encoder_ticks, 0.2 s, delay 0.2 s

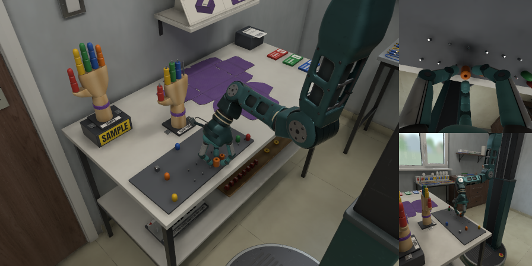R joints 9 -3 86 41 -83 87, 364 26 40, 1 0 -100, -20 -98 0, 31, tips 0 -24 152, 21 12 152, -21 12 152. Torso joints 805. Base. Camera -147 542 790, 57 -49 -66, -66 -75 -1
2155,2012,3029,2510,1103,3039,31,0,-24,152,21,12,152,-21,12,152,805,0,0,2048

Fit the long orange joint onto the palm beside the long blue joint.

2155,2012,3030,2510,1103,3040,20,0,-18,152,17,9,152,-15,9,152,805,0,0,2048
